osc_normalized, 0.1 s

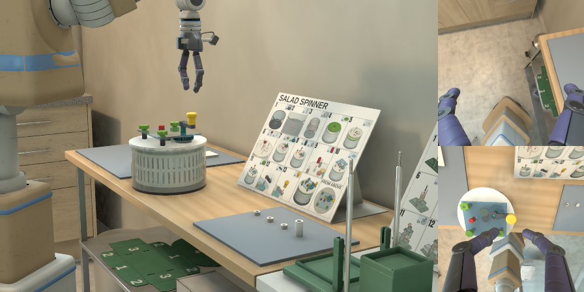R 398 -341 302, 0 0 -100, -62 -79 -1, 40, tips 0 -29 146, 0 28 147. L 419 272 251, 34 31 -89, 67 -74 0, 126, tips 0 95 133, 0 -94 134. Base. Camera -1197 -1069 500, 91 37 -21, 37 -93 -1

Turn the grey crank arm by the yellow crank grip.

done
